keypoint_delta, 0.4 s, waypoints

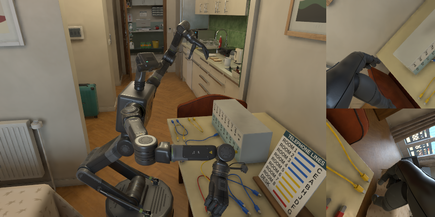R 165 685 595, -42 91 -3, 8 0 -100, 14, tips 16 27 125, 15 67 126, 6 44 74, -10 40 66, -22 39 60. L 233 291 1511, 0 100 0, -99 0 15, 96, tips 15 12 123, 21 -106 124, 4 -106 125, -13 -107 122, -28 -104 102. Base. Camera 1557, -1 40 92, 100 2 0

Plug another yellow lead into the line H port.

R523536505458476486459475495t500502500i500497500m500500500r500500500l500500500 L500500500 B500500500
